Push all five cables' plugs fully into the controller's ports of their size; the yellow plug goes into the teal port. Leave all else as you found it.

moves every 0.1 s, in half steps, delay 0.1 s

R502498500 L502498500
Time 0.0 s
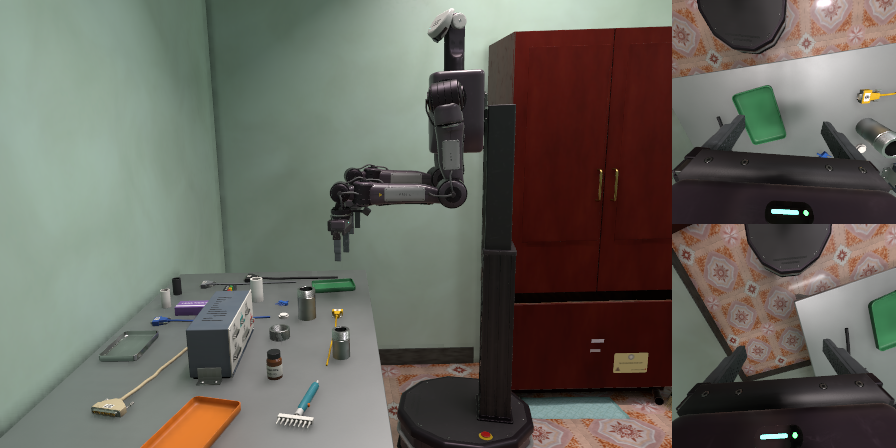C511 R514606751500600500476500403110e603557766 L501610667500600500476500403110e591557658

B500503495
B502512483
B504524467
B505534453
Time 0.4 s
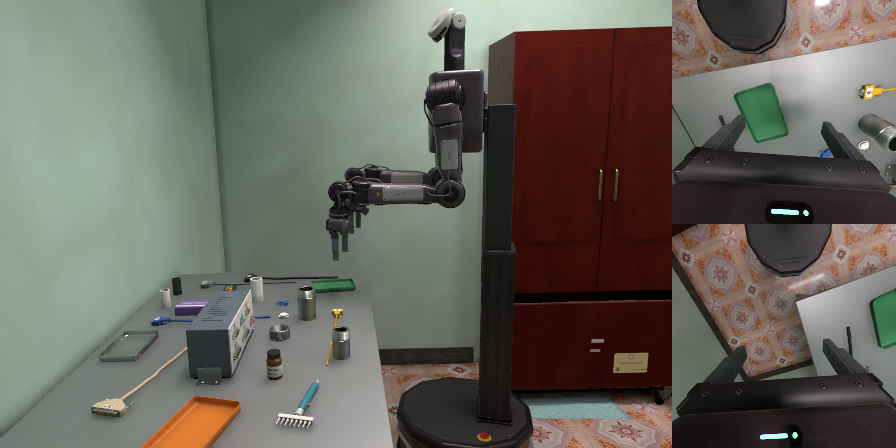C511 R515606752500600500472500404110e604557765 L498610669500600500472500404110e589557657

B507542442
B508547435
B509549432
B508547435
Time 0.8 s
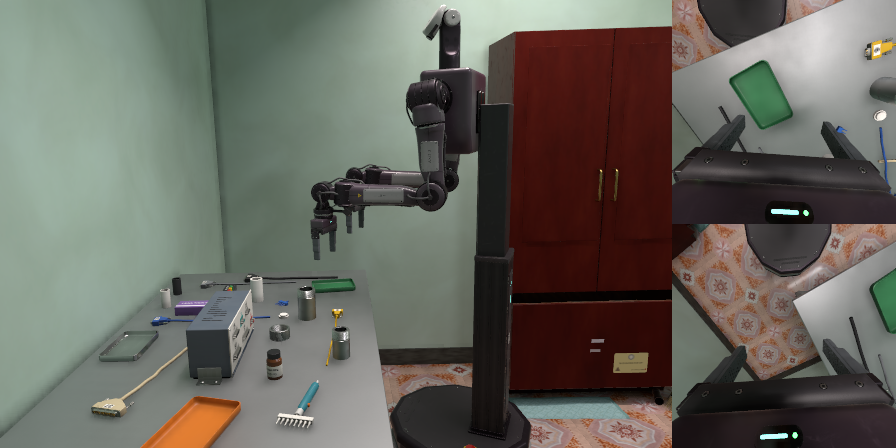C511 R515606752500600500455500411110e605557750 L484610673500600500455500411110e573557646

B507542441
B506534451
B504524465
B502513482
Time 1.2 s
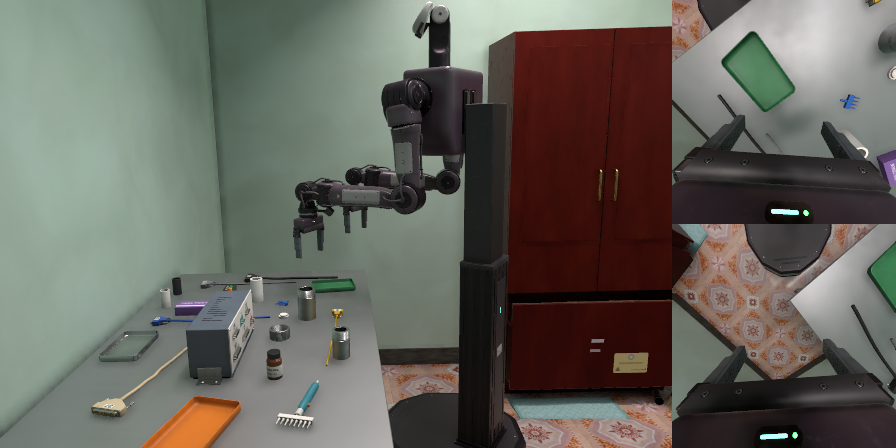C511 R516606752500600500441500419110e605557734 L472611680500600500441500419110e554557638

B500507490
B499512483
B499525466
B499537450
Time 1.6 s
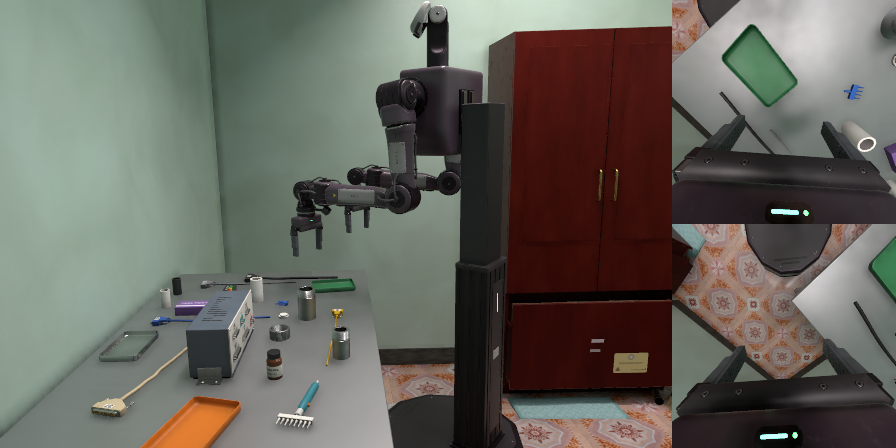C511 R518606753500600500436499423110e605557729 L470610683500600500436500423110e549557636

B499543442
B499544441
B499539448
B499529460
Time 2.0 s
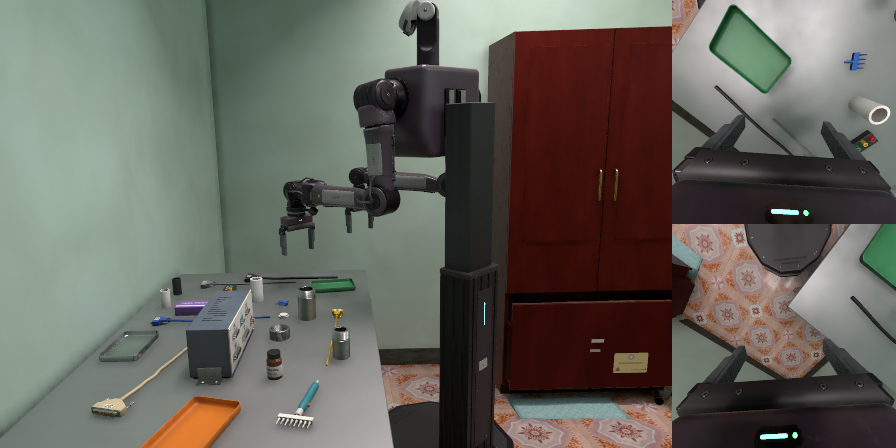C511 R520606749500600500424500435110e603557713 L461611689500600500424501435110e532557631

B500515478
hold
hold
hold
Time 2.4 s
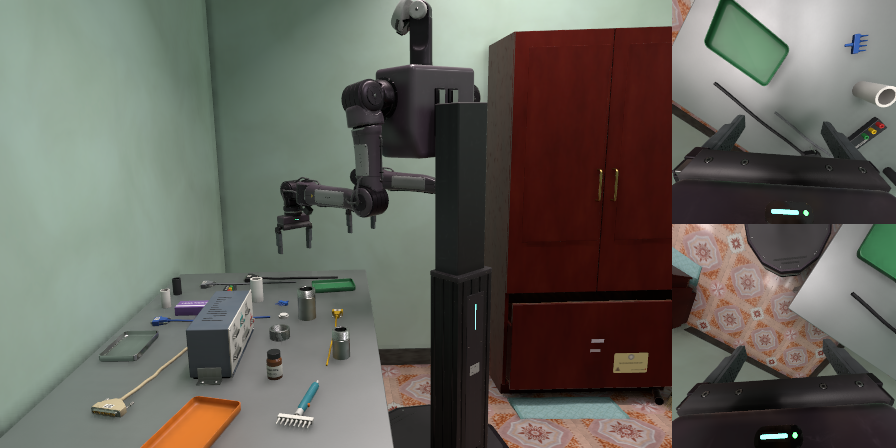C511 R521606749500600500420500440110e601557706 L458611692500600500420500440110e524557629

hold
hold
hold
hold
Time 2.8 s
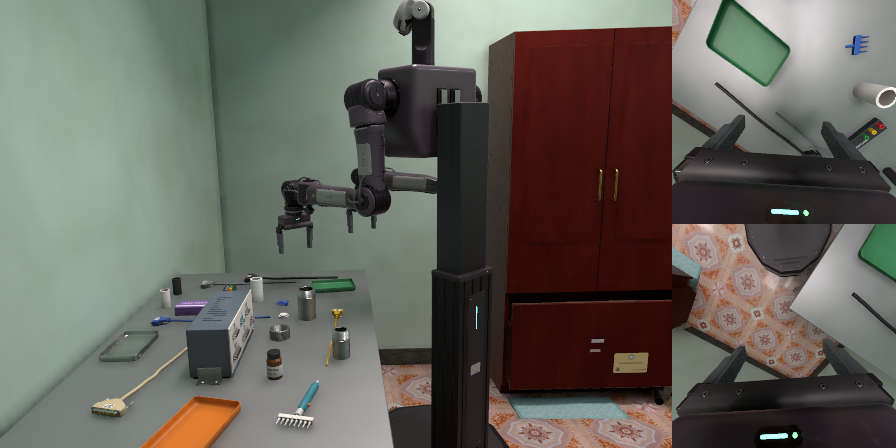C511 R522606749500600500421500439110e601557706 L459610692500600500421500439110e524557629

R504500501
hold
hold
R512488514504500503482 L484492500499494504469
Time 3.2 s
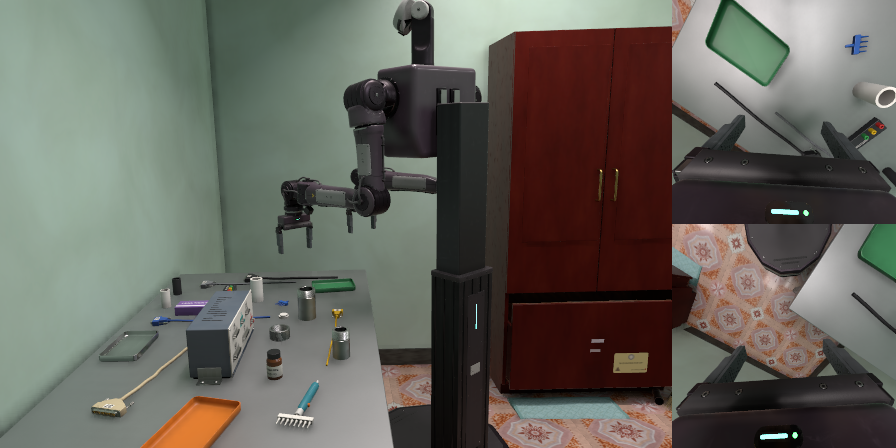C511 R522606749500600500421500439110e601557706 L459610692500600500421500439110e524557629

R524476532508502503500 L459486502501486508500
R539462552512504504500 L432476507500478512500
R549450569515504506500 L412468510502472516500
R557444581517504506500 L398464510503466519500
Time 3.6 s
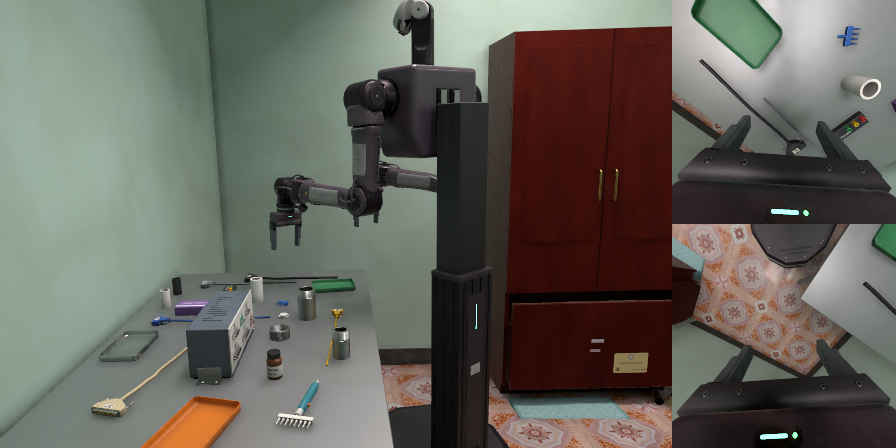C511 R528600758497600507419502441092e605557707 L447607693493600500429495430087e518558630

R559444581517506506500 L394462509505466519500
R559442581517506508500 L394460509505466521500
R559440581517504508500e508500501 L396462510505466521500
R559440581517504506500e496500499 L394462509507466521500
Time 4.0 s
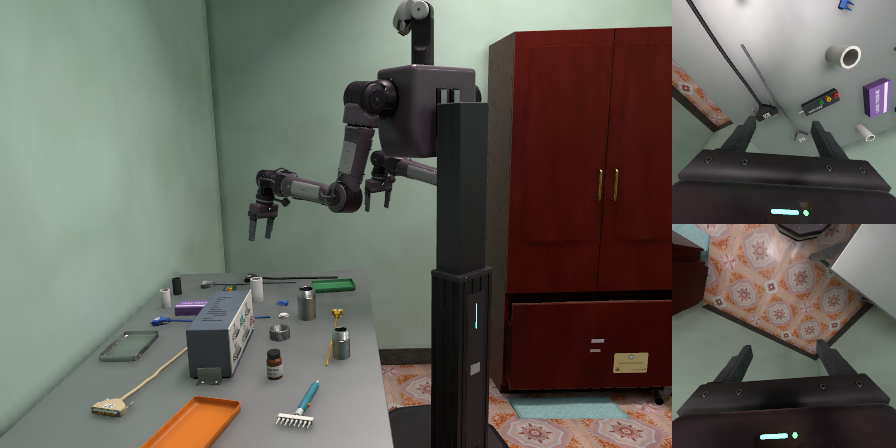C511 R540587777492598520417504444092e612557709 L424599696479598499451489413079e504556635

R559442581519506507500e490500503 L394460509509466519500
R559442581519506509500 L393460511511466520500
R559442581517504508500 L395460512513468522500
R558442579517504508500 L400462510513470520500
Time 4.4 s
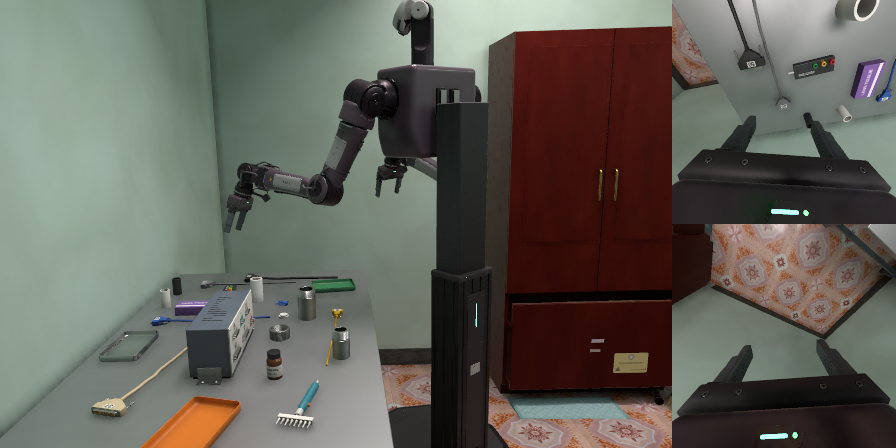C511 R553574795487593533415506448092e610557708 L399591698465594499477490403079e489550641

R555446572517506506500 L408464507512472518500
R546452561513504506500 L422468507512476516500
R540460550511504506500 L439474506510482514500
R529472536510502503500 L457482504507488511500
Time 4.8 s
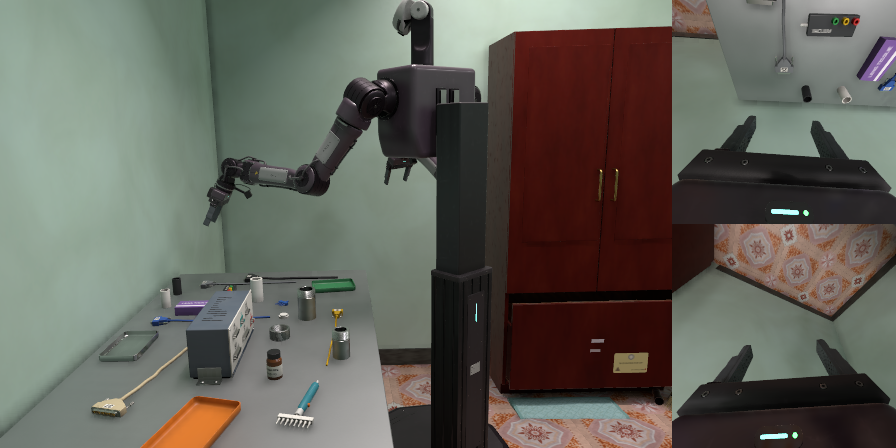C511 R563563810483589543413507451092e604557712 L380584700454589498498497400079e479543648

R519482523506502503500 L473486502505492507500
R511492510 L490492501503496505500
hold
hold
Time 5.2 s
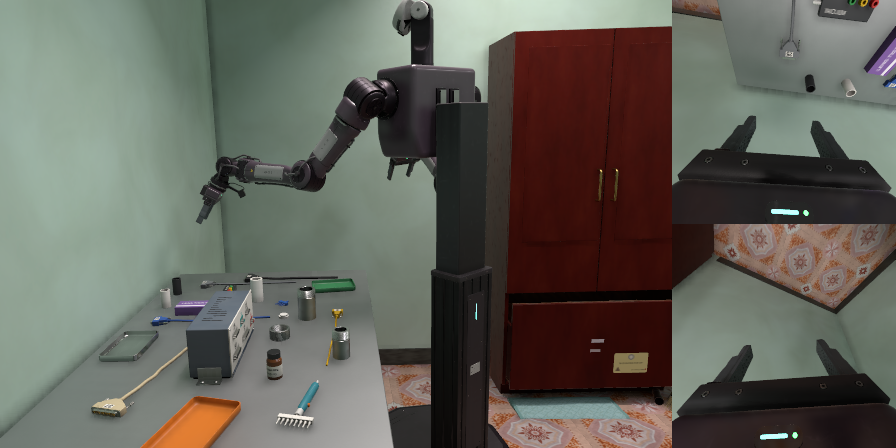C511 R567560815482587546412507453092e601556714 L374582700450587498504500400079e476540650

hold
L502498500
hold
hold
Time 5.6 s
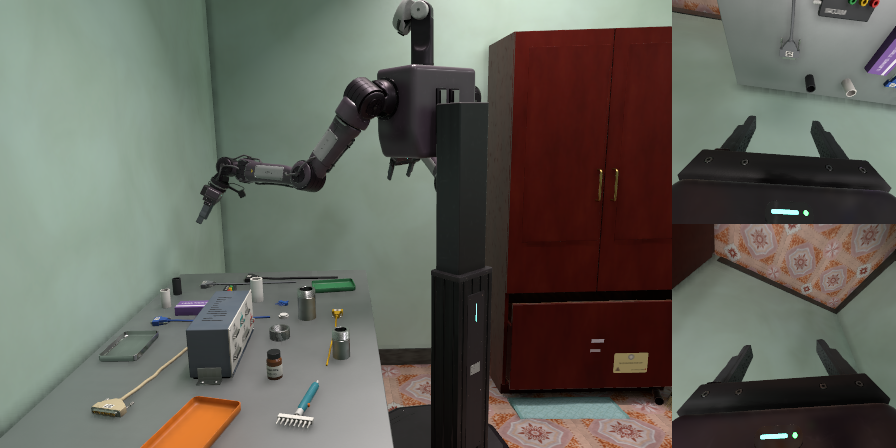C511 R567560815482587547412507453092e602556714 L374582700450587498504500400079e476540650

R504498499
hold
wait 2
R502502498 L502500498
R502510498e503510505 L502508498e495506505
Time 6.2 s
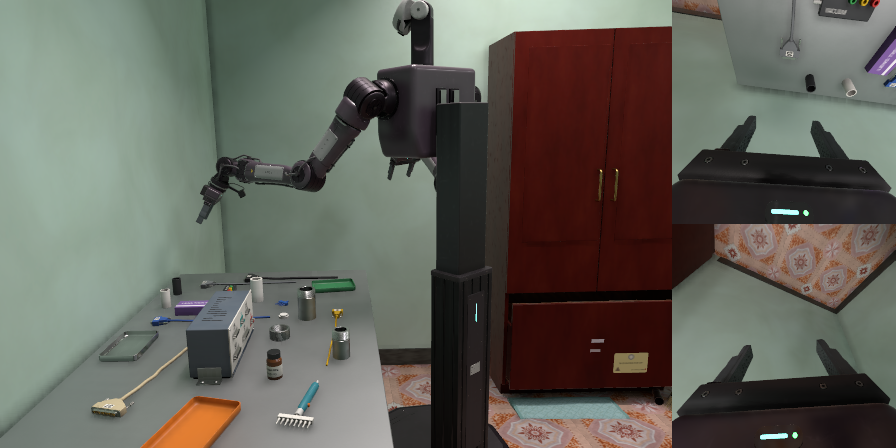C511 R567560815482587546412507453092e602556714 L374582700450587499504500400079e476540650

R502522498e501524504 L502520498e495520505
R502534498e501536506 L504532499e495532505
R502542500e501540504 L502542498e497536506
R502550500e506540501 L502550498e499538506
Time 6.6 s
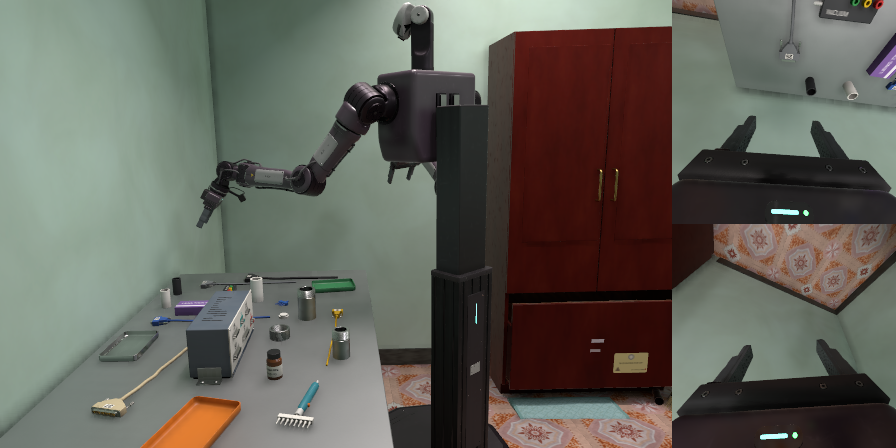C511 R567564815482587546412507453092e602561714 L374586700450587498504500400079e476545651

R502546498e504540501 L502544498e497536506
R504540499e501540504 L504538499e497536506
R504538499e499540504 L504536499e495536505
R502540498e499540504 L504538499e495536505
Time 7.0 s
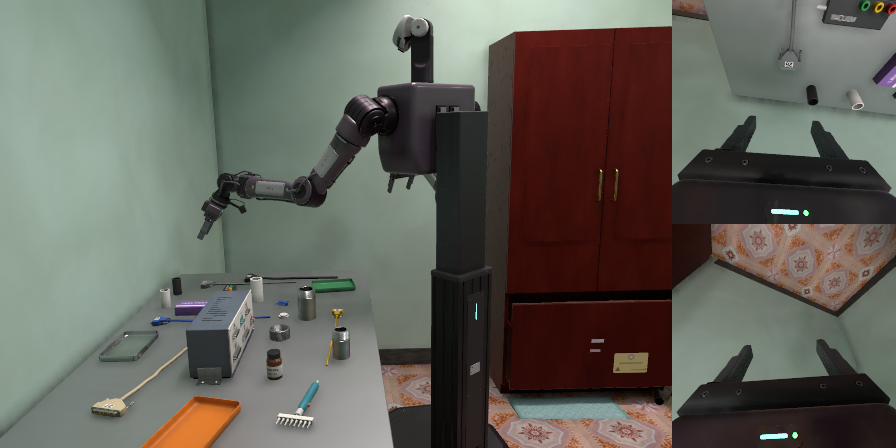C511 R567575815482587547412507453092e603570713 L374597700450587498504500400079e476554651

R502536498e499540506 L502536498e495536505
R502536498e499540506 L502536498e495536505
R502538498e501540504 L502536498e495536505
R502540498e501540504 L502538498e495536503
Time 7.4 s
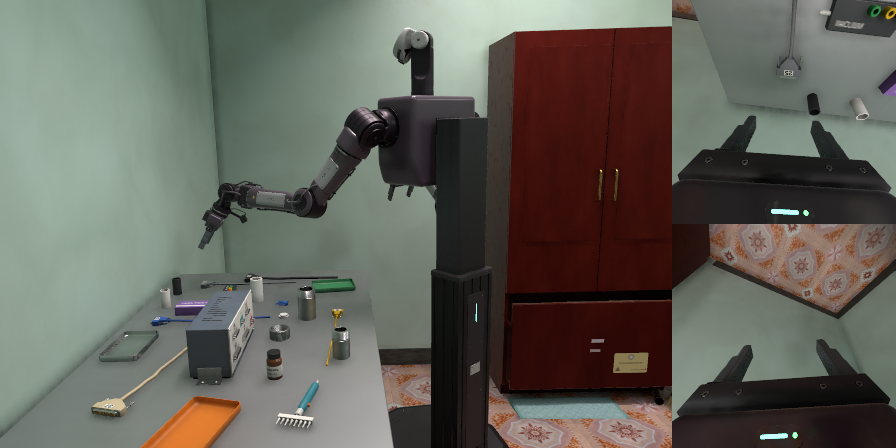C511 R567584815482587547412507453092e602579713 L374606700450587498504500400079e476563651

R502540498e501540504 L502540498e495536505
R502540500e501540504 L502540498e497536506
R502538500e499540506 L504536501e497536506
R502538498e499540504 L504536501e495536503
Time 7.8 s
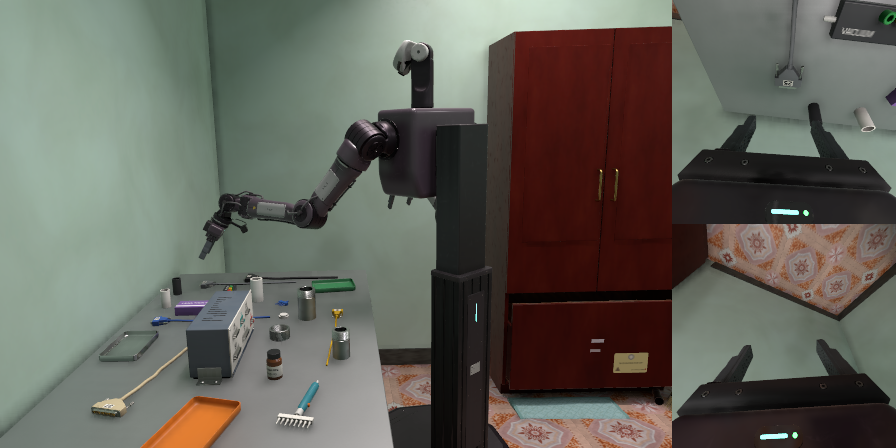C511 R567593815482587547412507453092e603588713 L374616700450587498504500400079e476572651

R502538498e499540504 L502536498e495536503
R502530498e497538508 L502528498e495536503
R502518498e495530509 L502516498e495528503
Re497514508 L502506498
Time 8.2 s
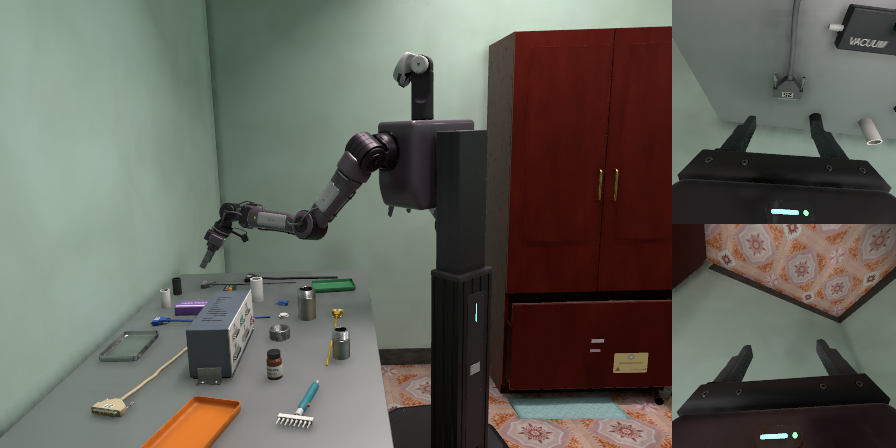C511 R567601815482587546412507453092e602597714 L374623700450587498504500400079e476580651

R502500500
hold
hold
hold
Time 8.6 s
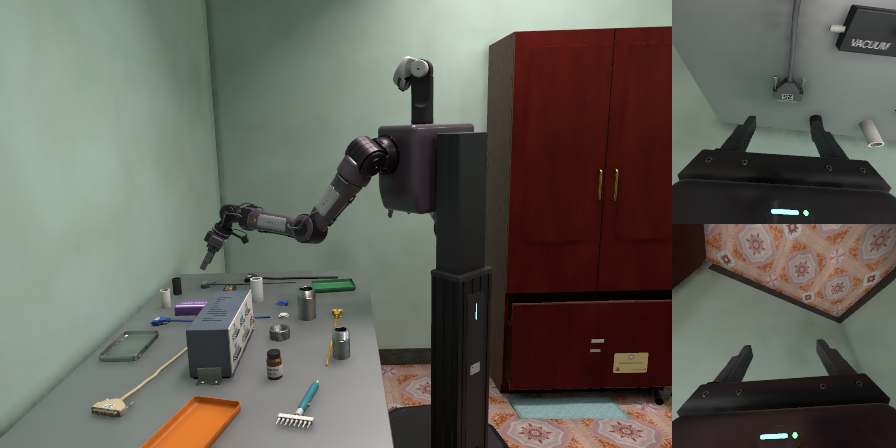C511 R567602815482587547412507453092e602598714 L374624700450587499504500400079e476582650

L500508498
R502500498 L500518498
L499534496
L499548494
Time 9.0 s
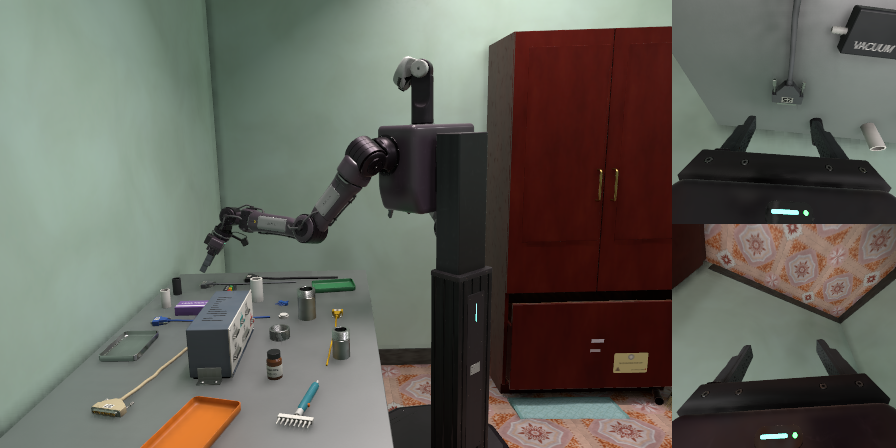C511 R567602815482587546412507453092e602598714 L374627700450587499504500400079e476582651

L499550494
L501542496498500500500
L502534498
L504526499
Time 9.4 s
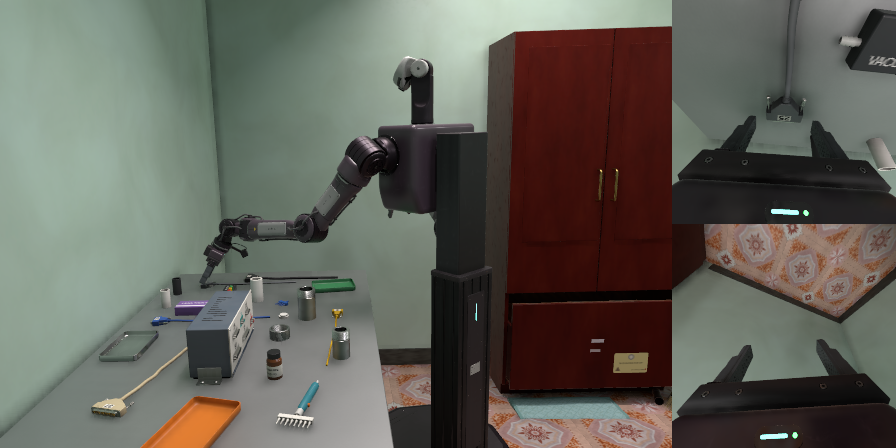C511 R567602815482587546412507453092e602598714 L373638699450587498504499400079e476582652

L504518499
L502510498
L502504498
hold
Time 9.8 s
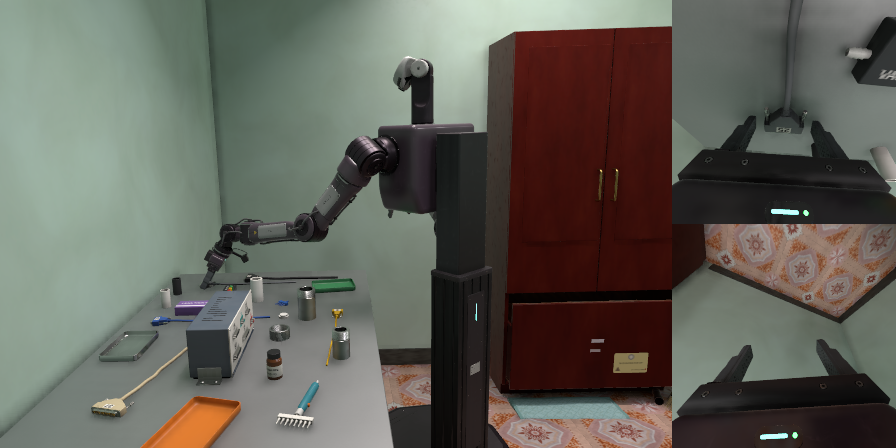C511 R567602815482587546412507453092e602598714 L373642699450587498504499400079e476582653

L502498498502500500460
L502496498500500500460
L504496499500500500460
hold
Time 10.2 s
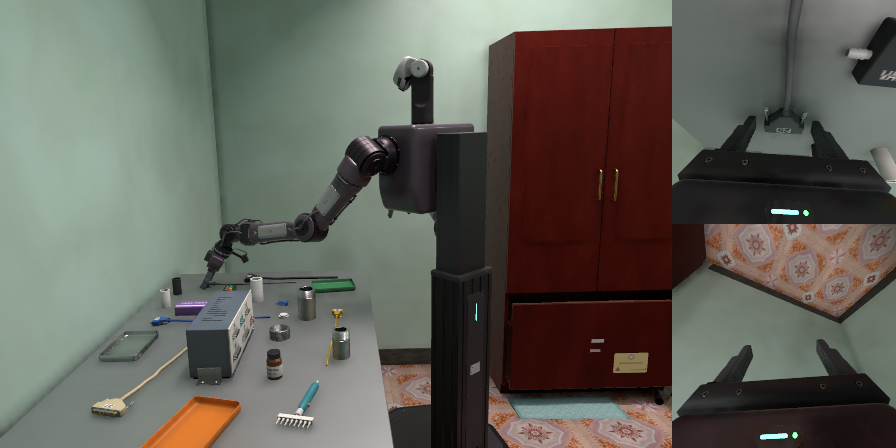C511 R567602815482587546412507453092e602598714 L373642699450587498504500400078e476582653

L502498498500500500460
L502498498500500500460
L502498498500500500490
L502498498500500500490
L502498498500500500490
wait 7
L504498499
L505496497
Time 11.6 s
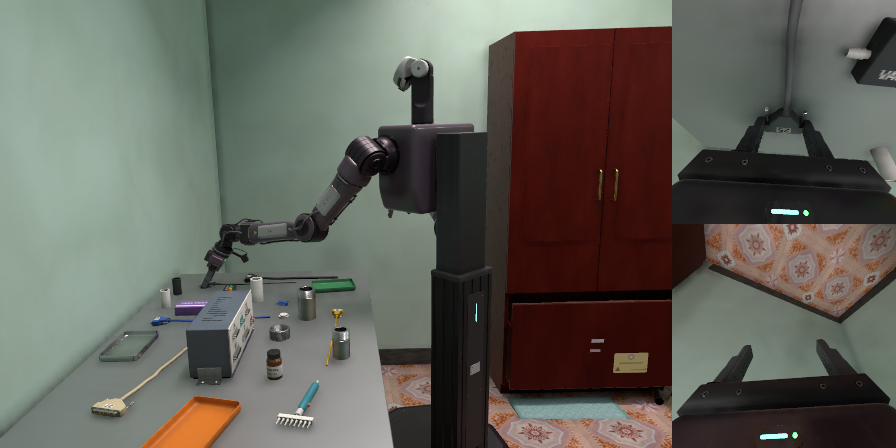C511 R567602815482587546412507453092e602598714 L373642699450587498504500400054e476582653

hold
hold
hold
L502484500
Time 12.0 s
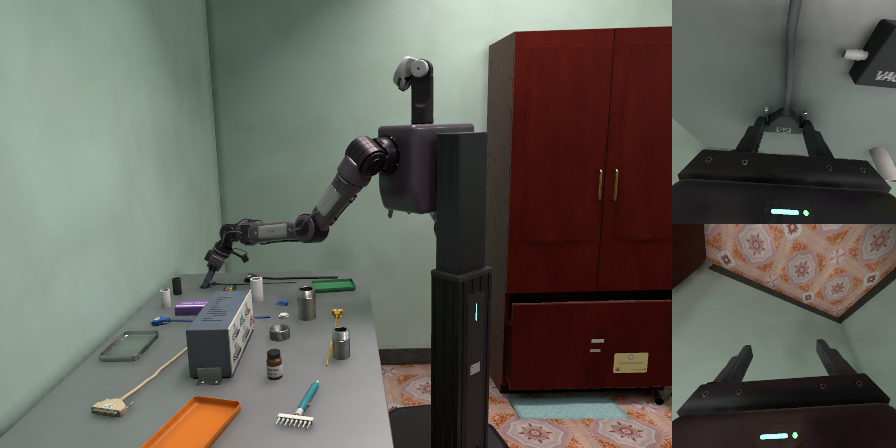C511 R567602815482587546412507453092e602598714 L373642699451587498504500400054e477582653

L502466500
L504444499
L510424499
L518404500
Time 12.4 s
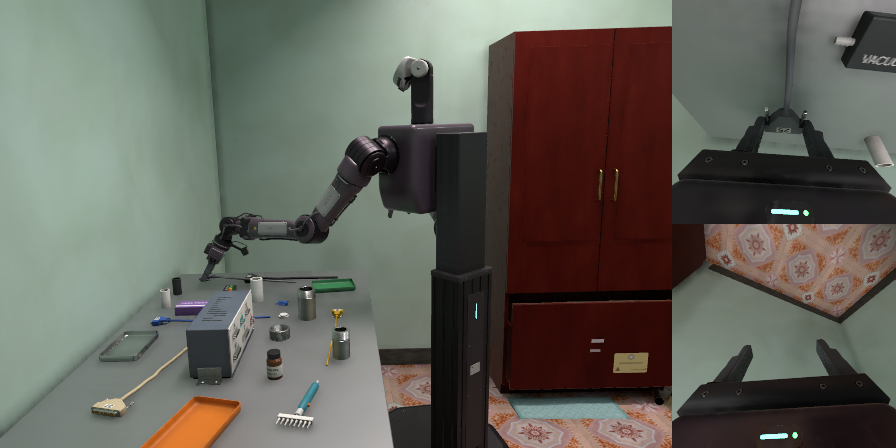C511 R567602815482587546412507453092e602598714 L373635699450587498504500400054e477583652

L530394500
L540392504500502500500
L551396509500504502500
L565406513500506502500
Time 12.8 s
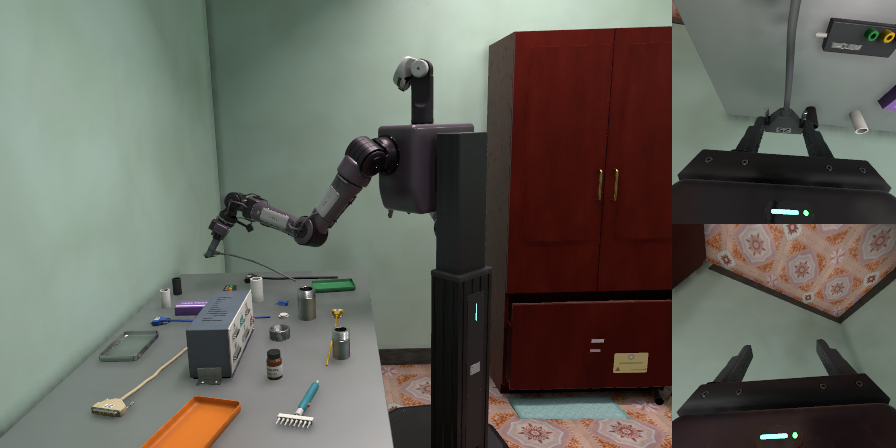C511 R567602815482587546412507453092e602598714 L381610700450586499502500400054e476584646

L576416519499510504500
L584424524501514504500
L589430528501514506500
L591434529499514506500
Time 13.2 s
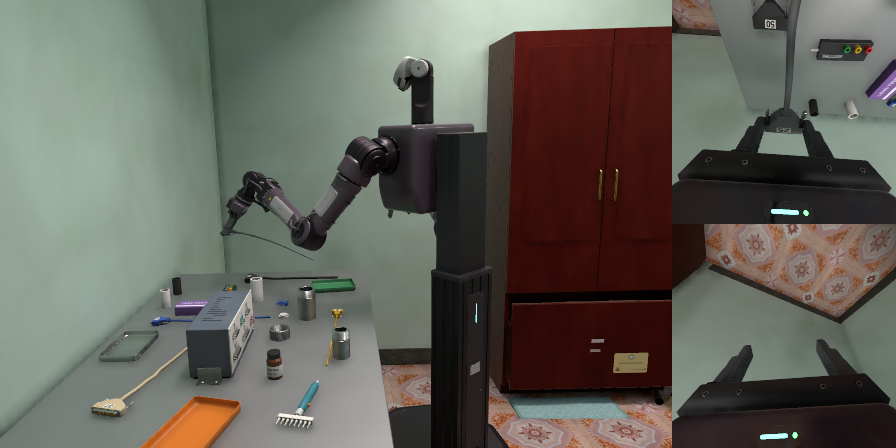C511 R567602815482587546412507453092e602598714 L397593705447584504494501400054e475584639

L587436526499514506500
L578442523501512504500
L566452519501510504500
L550462515499508504500
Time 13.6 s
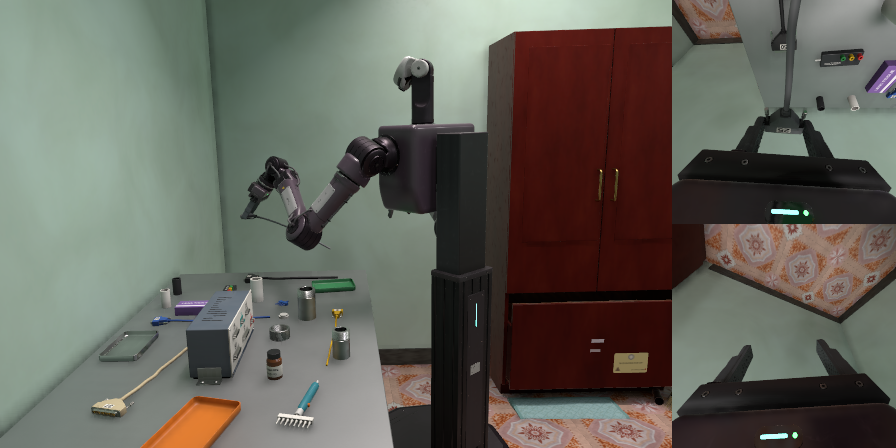C511 R567602815482587546412507453092e602598714 L415580711443582510484500401054e472582634

L533472511500506502500
L519484507
L510494501500502500500
hold
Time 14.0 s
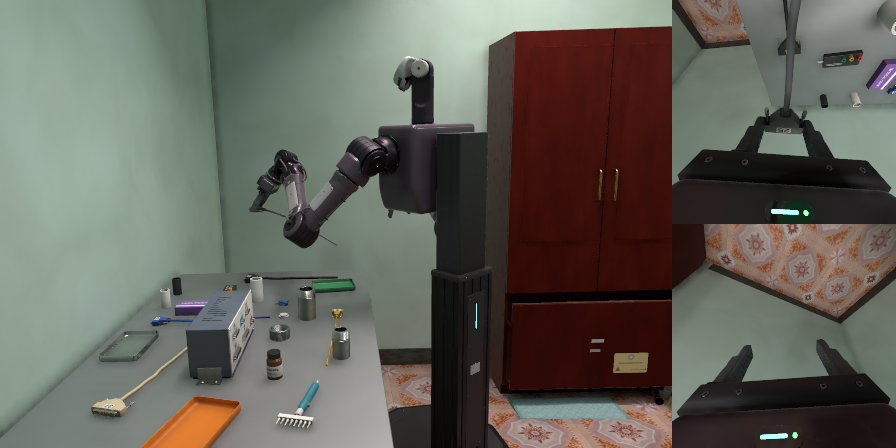C511 R567602815482587546412507453092e602598714 L421575713442581511480500402054e470580635

hold
hold
hold
hold
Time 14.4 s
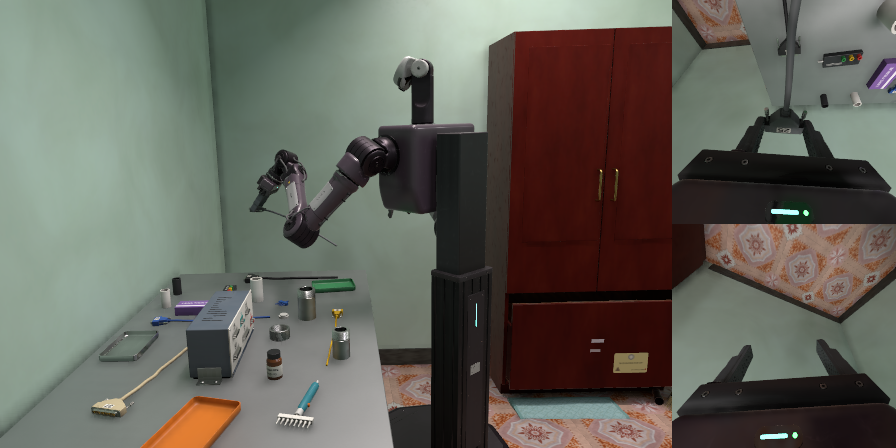C511 R567602815482587546412507453092e602598714 L421575713442581512480500402054e470580634

B499502505
B495505516
B490510530
B486515543
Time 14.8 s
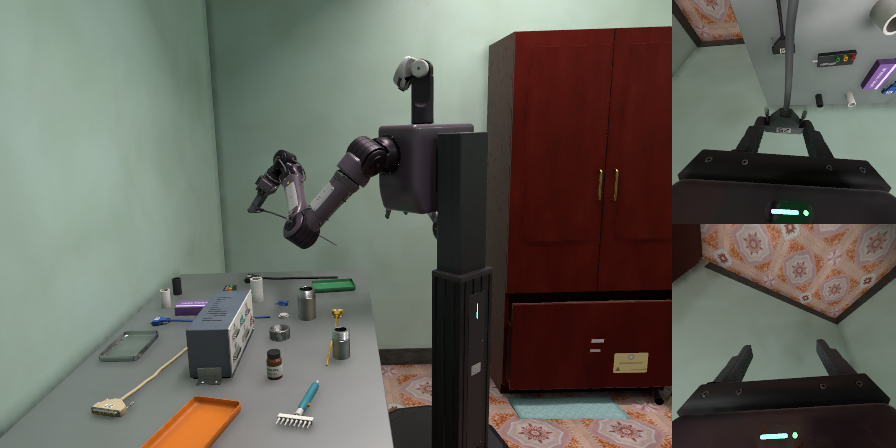C511 R562603813480587545414507450092e600598713 L420575707442581509483499401054e470580631

B482519554
B479521563
L500498498 B477522569
B477523572
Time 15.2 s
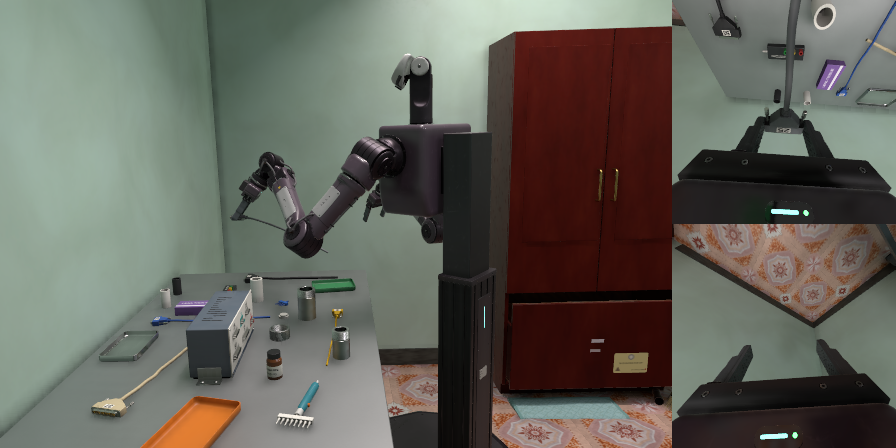C511 R532602795473587542424507436092e589598706 L411575666441581499501500400054e473580603

B477523573
B477522570
B479521563
B482518555
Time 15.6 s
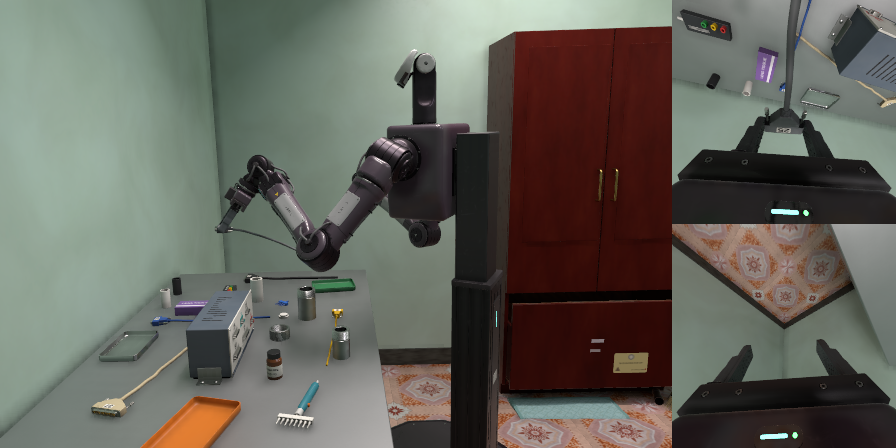C511 R501602768465587535440507421092e576598693 L411575615443581487522500402054e486580568

B486515544
B490510531
B495506517
B499503508
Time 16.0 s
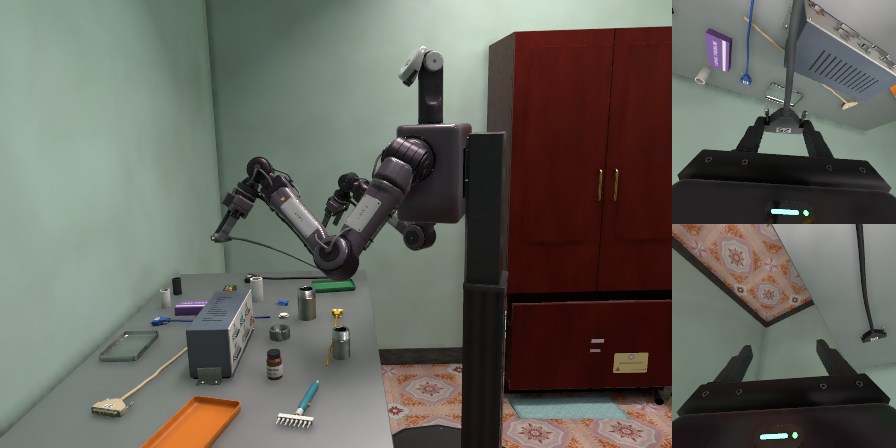C511 R487602750461587531450508414092e569598684 L416575587445581480534500406054e497580547

B500505512
B500511525
B500518539
R502494488502500500500 B499524550
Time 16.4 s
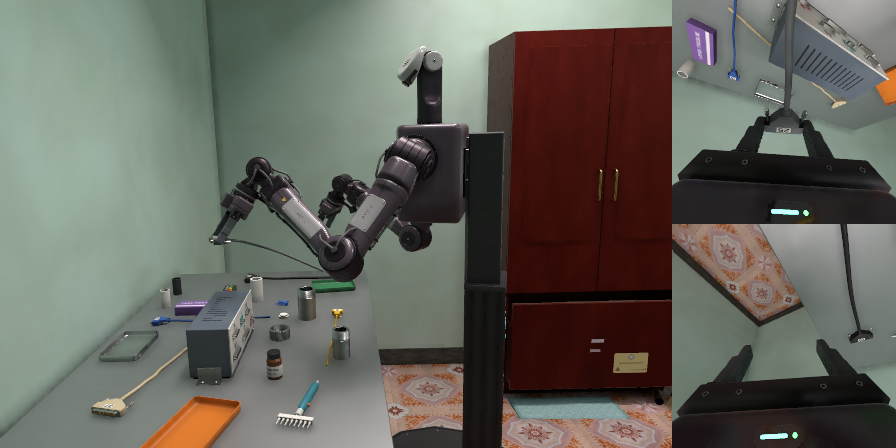C511 R481603746459587528453507412092e565598680 L416575580446581477538499407054e500580540

B498528560
B498530567
B498532571
B498533572
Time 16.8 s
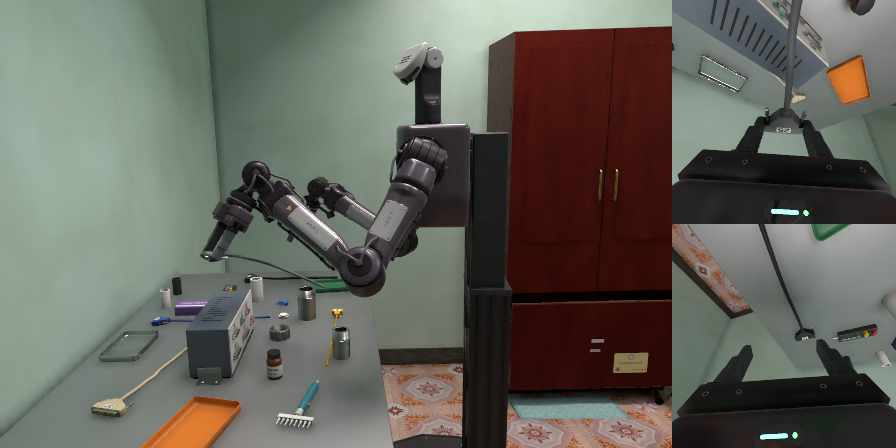C511 R453603708454587520472507404092e552598665 L424575533451581467556500417054e512580516

B498532570
B498529565
B498526558
B499522549
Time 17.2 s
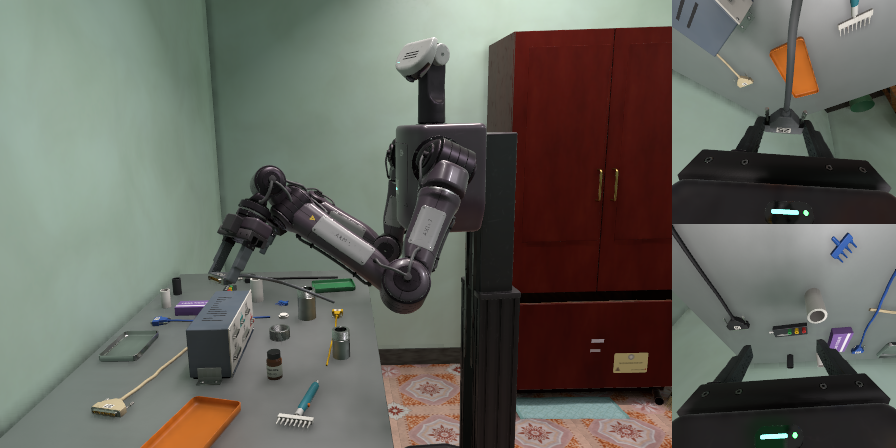C511 R435602671451587511490508401092e538598645 L439575493458581459570500429054e531580491

B499516536
B500510523
hold
hold
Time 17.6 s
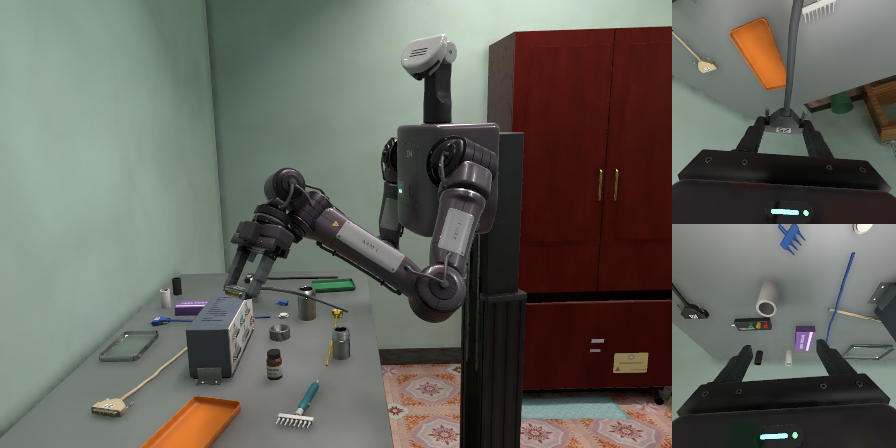C511 R427602646450587505502508400092e533598633 L453575470464581454578500438054e544580479

hold
hold
hold
hold
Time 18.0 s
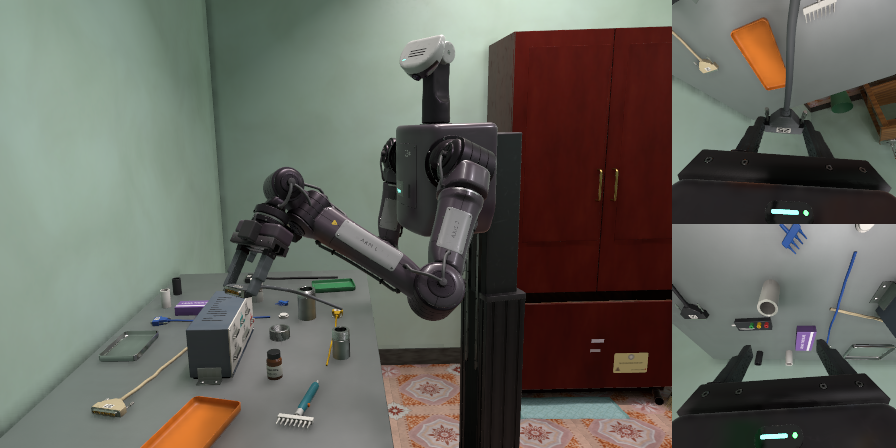C511 R427603647450587505502507400092e533598633 L452575471464581454578500438054e544580479

hold
hold
hold
hold
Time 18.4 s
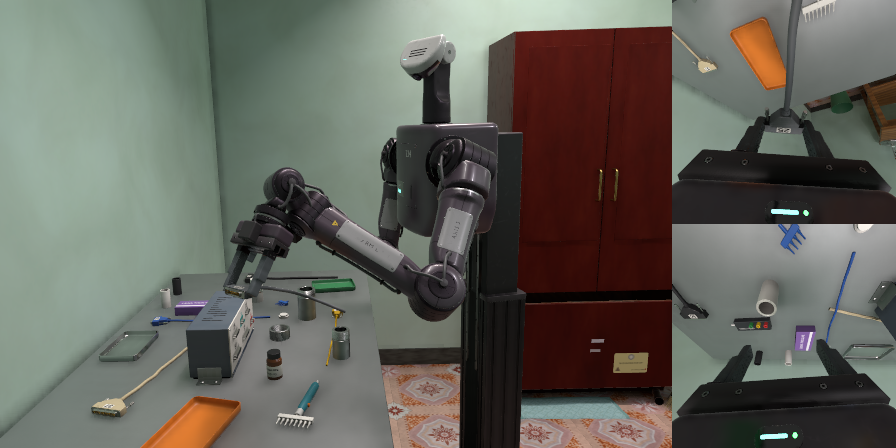C511 R427603647450587505502507400092e533598633 L452575471464581454578500438054e544580479

hold
hold
hold
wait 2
Le498510516
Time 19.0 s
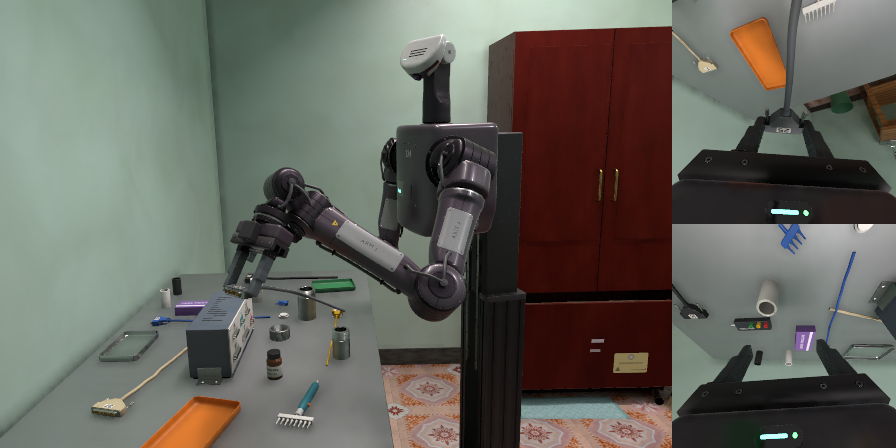C511 R427603647450587505502507400092e533598633 L452575471464581454578500438054e544580479

Le498520528
Le496522532
Le494520531
Le494518531
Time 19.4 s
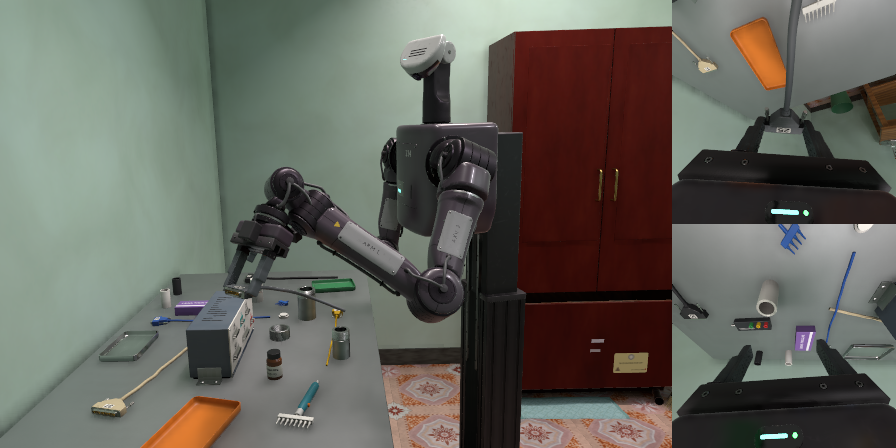C511 R427603647450587505502507400092e533598633 L452575471464581454578500438054e544583483

Le492516531
R501500504 Le490514531
R500504516 L501500506498506500500
R495510534 L500502512498516498500
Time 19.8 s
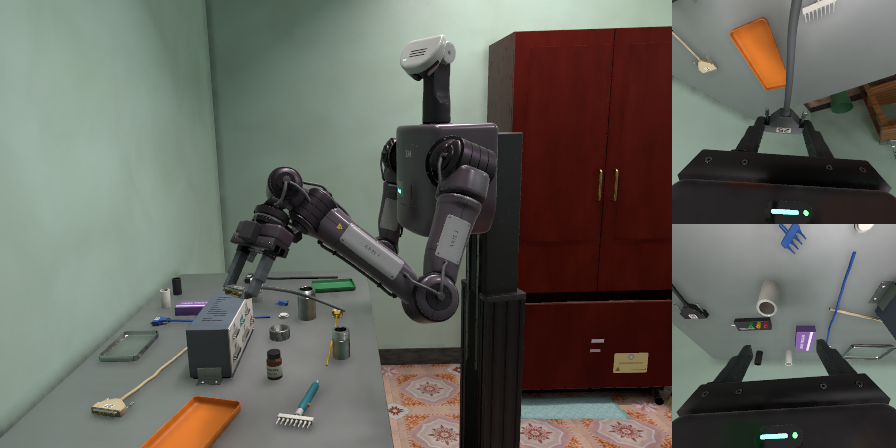C511 R427603647450587505502507400092e533599633 L452575471464581454578500438054e542587490

R488516557498502500500 L498504518496526497500
R483524578496502501500 L494508525492536497500
R481528590 L494510531488542496500
R481530596498500500500 L493510533488546496500
